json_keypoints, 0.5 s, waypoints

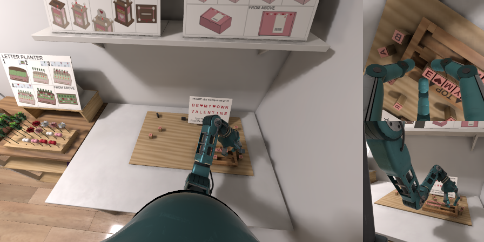R 486 -211 58, -3 -22 -97, -1 98 -22, 32, tips 0 -25 153, 20 12 153, -20 12 153. Base. Camera 107 7 725, 64 6 -76, 9 -100 0
{"arm": {"points": [490.0, -184.0, 175.4, 486.0, -235.9, 64.2, 485.7, -185.4, 52.8], "thumb": [0.0, -25.5, 152.8], "index": [20.3, 11.7, 152.6], "middle": [-20.5, 11.8, 152.7]}, "base": [0.0, 0.0, 0.000]}

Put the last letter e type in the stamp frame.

{"arm": {"points": [532.7, -221.4, 206.8, 538.4, -261.1, 90.8, 542.3, -209.7, 85.0], "index": [20.5, 12.1, 152.4], "middle": [-19.9, 11.7, 152.3]}}
